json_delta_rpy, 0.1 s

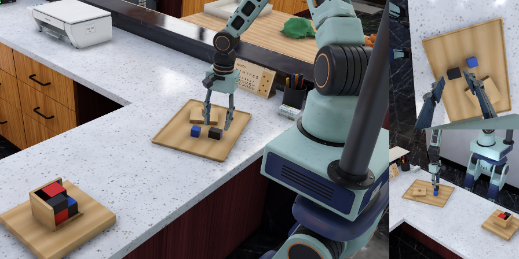R 456 -155 68, 0 0 -100, 94 33 0, 58. Base. Camera -278 881 793, 53 -67 -52, -75 -65 7

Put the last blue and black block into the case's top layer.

{"arm": {"position": {"x": -0.6, "y": 0.4, "z": -5.9}}}
